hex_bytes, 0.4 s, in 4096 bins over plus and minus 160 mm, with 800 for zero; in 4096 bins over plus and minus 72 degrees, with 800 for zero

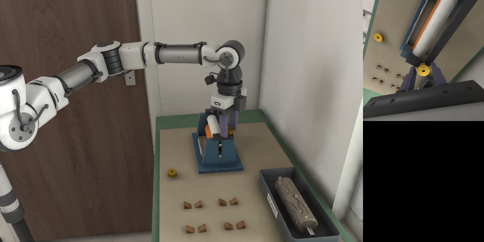R 118 435 738, 1 100 1, 67 -1 74, 38. Base. Camera 583, -2 48 88, 100 5 0

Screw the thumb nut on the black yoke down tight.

8047FF8027FD8032CEA70800800800
